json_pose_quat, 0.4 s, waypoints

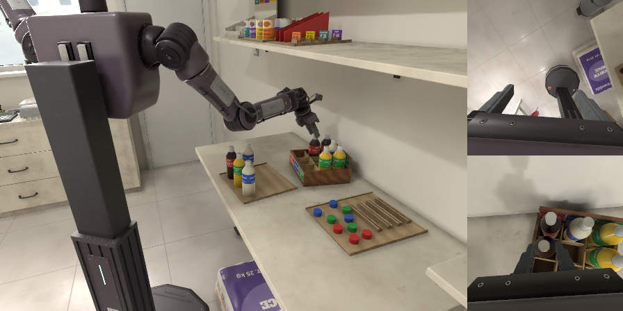R 589 -610 167, 30 -40 -86, -81 -58 -1, 36. L 433 298 507, 0 0 -100, 0 -100 0, 110. Base. Camera -700 -607 647, 87 26 -42, 27 -96 -4
{"right": {"position": [0.589, -0.610, 0.167], "rotation": [0.115, 0.858, -0.443, 0.233], "gripper": 0.036}, "left": {"position": [0.433, 0.298, 0.507], "rotation": [0.000, -1.000, 0.000, 0.001], "gripper": 0.110}, "base": [0.000, 0.000, 0.000]}

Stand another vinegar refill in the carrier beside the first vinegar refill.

{"right": {"position": [0.563, -0.554, 0.187], "rotation": [0.115, 0.859, -0.442, 0.231], "gripper": 0.040}, "left": {"position": [0.432, 0.298, 0.507], "rotation": [0.000, -1.000, 0.001, 0.000]}, "base": [0.000, 0.000, 0.001]}
